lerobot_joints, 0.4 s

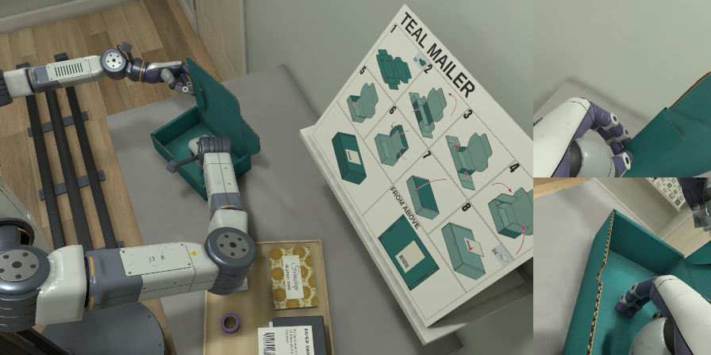R joints 64 24 -88 82 79 -42 -19, 545 18 18, 1 0 -100, 30 95 1, 52, tips 14 14 125, 23 81 126, 7 81 126, -10 40 66, -21 39 59. L joints 33 43 -41 83 112 -26 14, 636 155 144, 7 -94 -34, -100 -7 -2, 0, tips 16 -45 121, 23 -58 124, 6 -59 123, -10 -43 56, -22 -41 51. Torso joints 747. Base. Camera 170 -659 1096, 37 41 -83, 74 -67 0
{"right_j1.pos": 63.7, "right_j2.pos": 24.0, "right_j3.pos": -88.4, "right_j4.pos": 81.5, "right_j5.pos": 78.8, "right_j6.pos": -41.6, "right_j7.pos": -19.3, "right_grip.pos": 55, "right_thumb_x.pos": 13.9, "right_thumb_y.pos": 13.5, "right_thumb_z.pos": 124.6, "right_index_x.pos": 23.2, "right_index_y.pos": 80.7, "right_index_z.pos": 126.0, "right_middle_x.pos": 6.6, "right_middle_y.pos": 81.0, "right_middle_z.pos": 125.7, "right_ring_x.pos": -10.2, "right_ring_y.pos": 40.3, "right_ring_z.pos": 66.2, "right_little_x.pos": -21.0, "right_little_y.pos": 39.3, "right_little_z.pos": 59.4, "left_j1.pos": 32.8, "left_j2.pos": 43.2, "left_j3.pos": -41.3, "left_j4.pos": 83.4, "left_j5.pos": 111.8, "left_j6.pos": -26.4, "left_j7.pos": 13.7, "left_grip.pos": 0, "left_thumb_x.pos": 15.6, "left_thumb_y.pos": -45.3, "left_thumb_z.pos": 120.6, "left_index_x.pos": 22.8, "left_index_y.pos": -57.6, "left_index_z.pos": 124.2, "left_middle_x.pos": 6.4, "left_middle_y.pos": -58.8, "left_middle_z.pos": 123.2, "left_ring_x.pos": -9.8, "left_ring_y.pos": -42.6, "left_ring_z.pos": 55.9, "left_little_x.pos": -22.1, "left_little_y.pos": -41.4, "left_little_z.pos": 51.0, "t1.pos": 746.6, "forward.pos": 0.0, "left.pos": 0.0, "turn_left.pos": 0.0}

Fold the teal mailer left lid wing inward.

{"right_j1.pos": 66.2, "right_j2.pos": 26.0, "right_j3.pos": -86.9, "right_j4.pos": 86.5, "right_j5.pos": 78.6, "right_j6.pos": -44.8, "right_j7.pos": -15.9, "right_grip.pos": 46, "right_thumb_x.pos": 15.9, "right_thumb_y.pos": 18.5, "right_thumb_z.pos": 123.9, "right_index_x.pos": 24.1, "right_index_y.pos": 80.3, "right_index_z.pos": 125.1, "right_middle_x.pos": 6.6, "right_middle_y.pos": 80.0, "right_middle_z.pos": 125.7, "right_ring_x.pos": -10.2, "right_ring_y.pos": 40.3, "right_ring_z.pos": 66.5, "right_little_x.pos": -21.4, "right_little_y.pos": 39.2, "right_little_z.pos": 59.0, "left_j1.pos": 32.7, "left_j2.pos": 43.5, "left_j3.pos": -41.3, "left_j4.pos": 83.8, "left_j5.pos": 111.8, "left_j6.pos": -26.4, "left_j7.pos": 14.0, "left_grip.pos": 3, "left_thumb_x.pos": 15.0, "left_thumb_y.pos": -44.1, "left_thumb_z.pos": 121.0, "left_index_x.pos": 23.7, "left_index_y.pos": -59.0, "left_index_z.pos": 124.3, "left_middle_x.pos": 6.6, "left_middle_y.pos": -60.8, "left_middle_z.pos": 123.5, "left_ring_x.pos": -9.9, "left_ring_y.pos": -42.9, "left_ring_z.pos": 56.5, "left_little_x.pos": -21.8, "left_little_y.pos": -41.4, "left_little_z.pos": 51.1, "t1.pos": 746.1, "forward.pos": 0.0, "left.pos": 0.0, "turn_left.pos": 0.0}
